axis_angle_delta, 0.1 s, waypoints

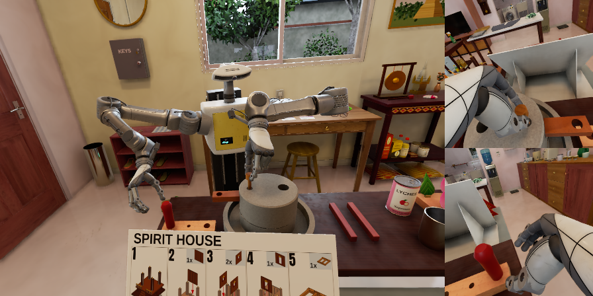R 543 -398 109, 52 48 -71, 68 -74 0, 56, tips 13 15 134, 25 87 136, 7 87 135, -11 87 131. L 640 -72 221, 8 -31 -95, -99 -11 -5, 7, tips 16 -35 134, 17 -68 135, 7 -49 67, -11 -47 60. Base. Camera 1190 -239 570, -90 14 -41, 19 98 -7

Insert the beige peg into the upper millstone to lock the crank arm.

right position: 0.0 0.0 0.0; gripper: 5.6; thumb: 0.0 0.0 0.0; index: 0.0 -0.1 0.0; middle: 0.0 0.0 0.0; ring: 0.0 -0.1 0.0
left position: 0.0 0.0 0.0; rotation: -0.46 0.86 0.23 0.3; gripper: 0.9; thumb: 0.0 0.1 0.0; index: 0.0 -0.1 0.0; middle: 0.0 0.1 0.1; ring: 0.0 0.0 0.0
base: 0.0 0.0 0.0
